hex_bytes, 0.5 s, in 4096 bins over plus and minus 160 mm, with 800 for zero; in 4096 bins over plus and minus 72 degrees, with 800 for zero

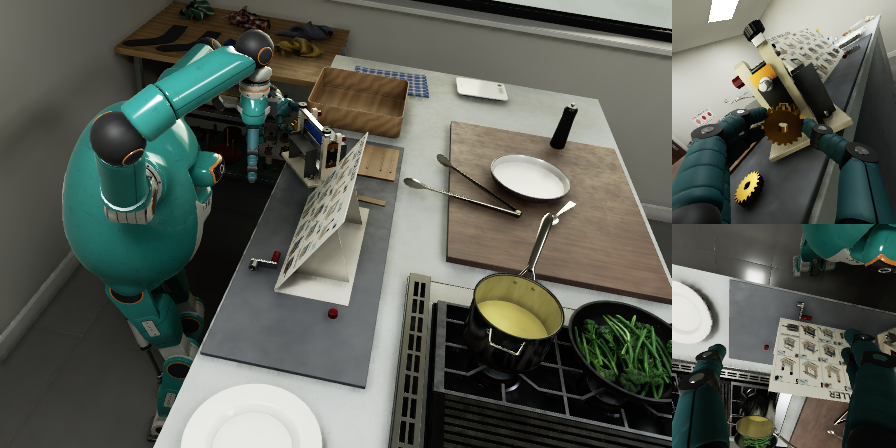R -107 673 1058, 0 100 0, -8 0 100, 126, tips 0 -75 146, 12 74 147, -12 74 147. L -32 983 1775, 48 -1 -87, -70 59 -40, 36, tips 0 27 145, 12 -25 146, -12 -27 147. Base. Camera 1078, 6 62 78, 99 -10 0

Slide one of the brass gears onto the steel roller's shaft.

80080080080080080000080080080080080080080080080080180C8347F38067F1D59800800800800800800800800800800800800
